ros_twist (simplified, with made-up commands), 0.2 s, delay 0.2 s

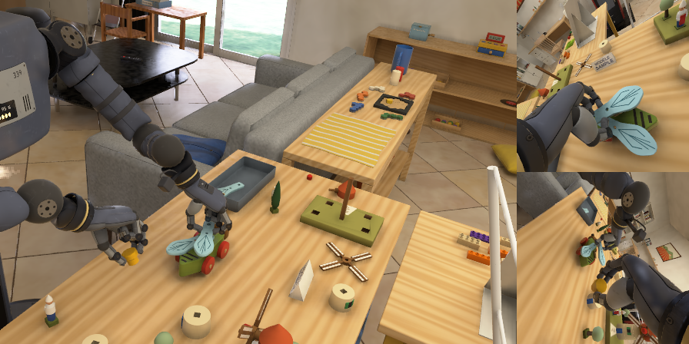R 488 -127 150, 39 9 -92, 25 95 20, 23, tips 16 27 124, 24 66 125, 6 65 125, -10 43 56, -22 42 51. L 565 87 82, 0 -3 -100, -96 -27 1, 12, tips 17 -28 107, 18 -64 108, 6 -45 63, -10 -43 56, -22 -42 51. Camera 912 -781 781, -24 84 -49, 94 33 11

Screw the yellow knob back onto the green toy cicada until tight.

right_twist: {linear: {x: 0.000, y: 0.000, z: 0.000}, angular: {x: 0.00, y: 0.00, z: 0.00}}
right_gripper: {position: 0.008}
right_thumb: {thumb_x: 0.000, thumb_y: 0.000, thumb_z: 0.000}
right_index: {index_x: 0.000, index_y: 0.000, index_z: 0.000}
right_middle: {middle_x: 0.000, middle_y: 0.000, middle_z: 0.000}
right_ring: {ring_x: 0.000, ring_y: 0.000, ring_z: 0.000}
right_little: {little_x: 0.000, little_y: 0.000, little_z: 0.000}
left_twist: {linear: {x: -0.002, y: 0.001, z: -0.051}, angular: {x: 0.00, y: 0.00, z: 0.00}}
left_gripper: {position: 0.000}
left_thumb: {thumb_x: 0.000, thumb_y: 0.000, thumb_z: 0.000}
left_index: {index_x: 0.000, index_y: 0.000, index_z: 0.000}
left_middle: {middle_x: 0.000, middle_y: 0.000, middle_z: 0.000}
left_ring: {ring_x: 0.000, ring_y: 0.000, ring_z: 0.000}
left_little: {little_x: 0.000, little_y: 0.000, little_z: 0.000}
